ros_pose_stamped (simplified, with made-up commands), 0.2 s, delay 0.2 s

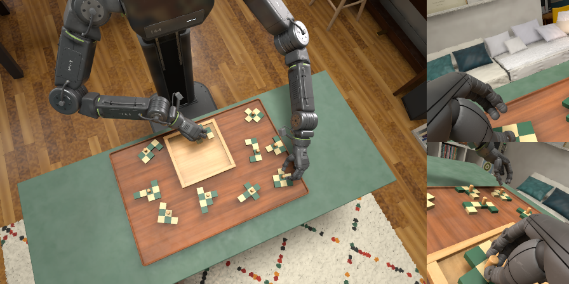R 385 -21 64, -5 38 -92, 88 46 14, 7, tips 12 30 104, 20 50 105, 5 49 105, -8 34 54, -18 33 48. L 658 207 66, 20 -48 -85, -97 0 -23, 22, tips 13 -22 104, 20 -56 105, 5 -57 105, -8 -34 55, -18 -33 50. Base. Camera 742 -147 1008, -30 15 -94, 39 92 3
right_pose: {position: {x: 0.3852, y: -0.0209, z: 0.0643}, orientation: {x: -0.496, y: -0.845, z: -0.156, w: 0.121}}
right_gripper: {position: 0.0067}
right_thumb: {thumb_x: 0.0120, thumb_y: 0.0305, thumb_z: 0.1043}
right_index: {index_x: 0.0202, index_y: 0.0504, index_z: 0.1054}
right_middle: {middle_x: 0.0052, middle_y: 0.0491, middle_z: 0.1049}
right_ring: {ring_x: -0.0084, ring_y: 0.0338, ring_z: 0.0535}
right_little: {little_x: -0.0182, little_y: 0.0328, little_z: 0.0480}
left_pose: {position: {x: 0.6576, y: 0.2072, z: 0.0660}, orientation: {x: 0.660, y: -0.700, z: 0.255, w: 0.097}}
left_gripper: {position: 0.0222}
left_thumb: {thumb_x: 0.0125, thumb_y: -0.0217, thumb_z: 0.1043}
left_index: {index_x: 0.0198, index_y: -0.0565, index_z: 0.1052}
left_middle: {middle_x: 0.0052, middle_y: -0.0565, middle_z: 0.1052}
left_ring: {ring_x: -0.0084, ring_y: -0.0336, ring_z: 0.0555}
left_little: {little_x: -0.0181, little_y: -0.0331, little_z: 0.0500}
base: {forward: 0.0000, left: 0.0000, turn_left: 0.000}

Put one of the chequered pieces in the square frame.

right_pose: {position: {x: 0.3851, y: -0.0217, z: 0.0482}, orientation: {x: -0.514, y: -0.839, z: -0.148, w: 0.104}}
right_gripper: {position: 0.0000}
right_thumb: {thumb_x: 0.0124, thumb_y: 0.0336, thumb_z: 0.1032}
right_index: {index_x: 0.0197, index_y: 0.0482, index_z: 0.1047}
right_middle: {middle_x: 0.0052, middle_y: 0.0485, middle_z: 0.1047}
right_ring: {ring_x: -0.0084, ring_y: 0.0340, ring_z: 0.0535}
right_little: {little_x: -0.0181, little_y: 0.0328, little_z: 0.0479}
left_pose: {position: {x: 0.6576, y: 0.2073, z: 0.0660}, orientation: {x: 0.660, y: -0.700, z: 0.255, w: 0.097}}
left_gripper: {position: 0.0223}
left_thumb: {thumb_x: 0.0123, thumb_y: -0.0214, thumb_z: 0.1048}
left_index: {index_x: 0.0203, index_y: -0.0564, index_z: 0.1052}
left_middle: {middle_x: 0.0052, middle_y: -0.0572, middle_z: 0.1057}
left_ring: {ring_x: -0.0085, ring_y: -0.0334, ring_z: 0.0556}
left_little: {little_x: -0.0179, little_y: -0.0331, little_z: 0.0501}
